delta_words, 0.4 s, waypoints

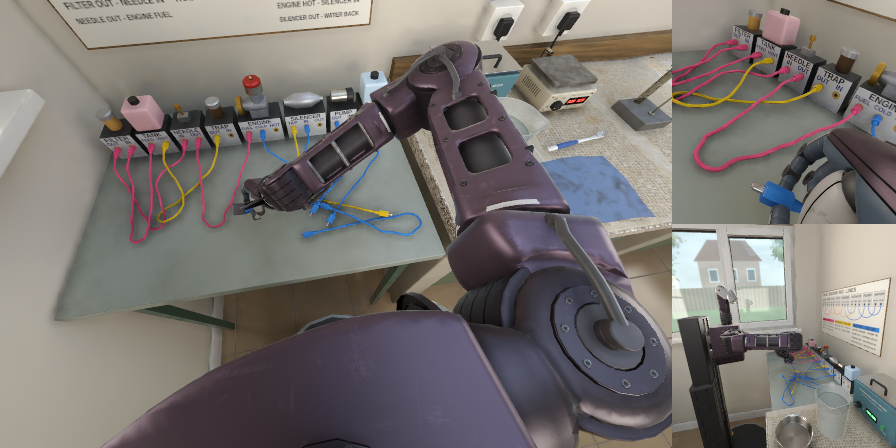R -193 476 285, -36 91 -19, -46 0 89, 2, tips 15 29 89, 17 49 92, 6 38 52, -9 36 47, -18 35 42. Base. Head -19 62. Camera 525, 0 88 47, 100 0 0

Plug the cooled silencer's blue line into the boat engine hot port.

R up 26 close 2t502509496i500489494m500500500r500500500l500500500 B500500500 E501500
